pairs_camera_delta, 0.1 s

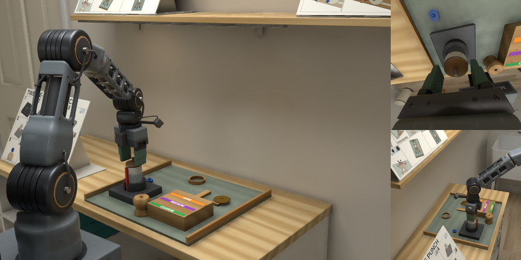R -192 88 1444, 4 96 29, 75 16 -65, 58. Camera 1464, -3 -96 -28

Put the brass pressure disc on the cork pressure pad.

position x=+13 y=-26 z=-12 rotation rx=+0.1 ry=+0.0 rz=+0.0
